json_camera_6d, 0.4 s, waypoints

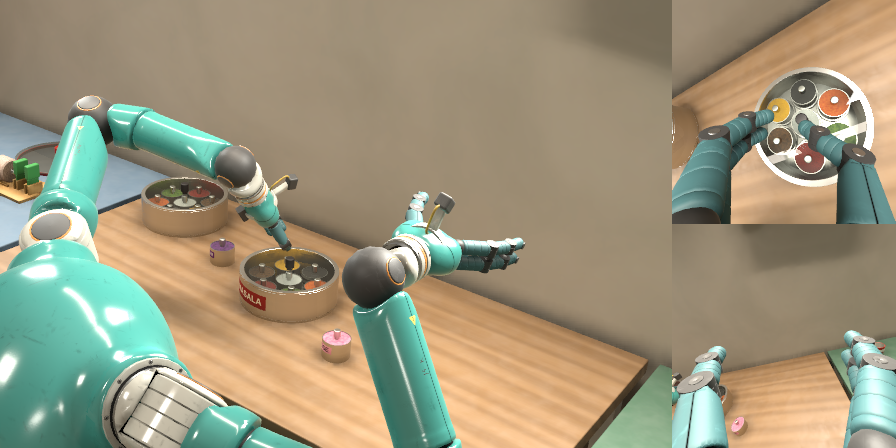R 174 2 1279, 56 -26 79, 78 48 -40, 126, tips 0 -75 146, 12 74 147, -12 74 147. L -107 22 1823, 28 51 81, 45 67 -58, 30, tips 0 25 146, 12 -19 146, -12 -26 148. Base. Camera 935, 6 -90 -42
{"right": {"position": [0.174, 0.002, 1.279], "rotation": [0.277, -0.838, -0.469, 0.781, 0.481, -0.398], "gripper": 0.126, "thumb": [0.000, -0.075, 0.146], "index": [0.012, 0.074, 0.147], "middle": [-0.012, 0.074, 0.147]}, "left": {"position": [-0.107, 0.022, 1.823], "rotation": [0.846, -0.531, 0.045, 0.453, 0.673, -0.584], "gripper": 0.030, "thumb": [0.000, 0.025, 0.146], "index": [0.012, -0.019, 0.146], "middle": [-0.012, -0.026, 0.148]}, "base": [0.000, 0.000, 0.000]}

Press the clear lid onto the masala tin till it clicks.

{"right": {"position": [0.174, 0.002, 1.279], "rotation": [0.277, -0.838, -0.469, 0.781, 0.481, -0.398], "gripper": 0.126, "thumb": [0.000, -0.075, 0.146], "index": [0.012, 0.074, 0.147], "middle": [-0.012, 0.074, 0.147]}, "left": {"position": [-0.170, -0.027, 1.808], "rotation": [0.847, -0.529, 0.047, 0.453, 0.674, -0.584], "gripper": 0.045, "thumb": [0.000, 0.032, 0.146], "index": [0.012, -0.030, 0.146], "middle": [-0.012, -0.031, 0.146]}, "base": [0.000, 0.000, 0.000]}
